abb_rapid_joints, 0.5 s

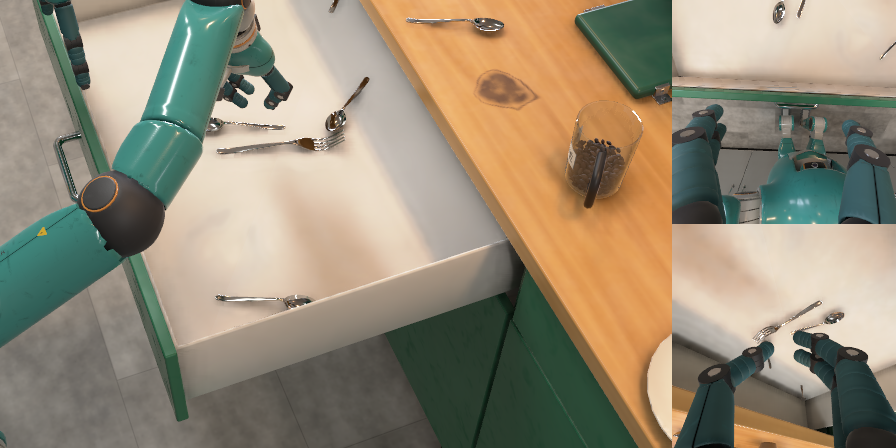R joints 151 34 -83 54 -76 88 100, 665 46 163, 21 15 -97, -70 72 -4, 21, tips 0 -20 145, 12 18 146, -12 18 147. L joints 164 69 -78 99 -52 110 -17, 445 138 262, 0 0 -100, 0 -100 0, 126, tips 0 75 145, 12 -74 147, -12 -74 147. Torso joints 183. Camera 352 -956 1232, 25 56 -79, 93 -38 2
T_ROB_R: MoveAbsJ [150.6,33.6,-82.8,54.4,-76.3,88.1,100.1], vmax, fine, tool0;
T_ROB_R: g_MoveTo 20.7;
T_ROB_R: Set_thumb [0.0,-19.6,145.3];
T_ROB_R: Set_index [11.5,18.0,146.4];
T_ROB_R: Set_middle [-11.5,18.4,146.9];
T_ROB_L: MoveAbsJ [164.1,68.9,-78.3,99.5,-52.3,110.3,-16.9], vmax, fine, tool0;
T_ROB_L: g_MoveTo 126.1;
T_ROB_L: Set_thumb [0.0,75.1,145.4];
T_ROB_L: Set_index [11.5,-74.0,146.6];
T_ROB_L: Set_middle [-11.5,-74.0,146.5];
Set_torso [182.8];

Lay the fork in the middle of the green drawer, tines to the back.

Stop;
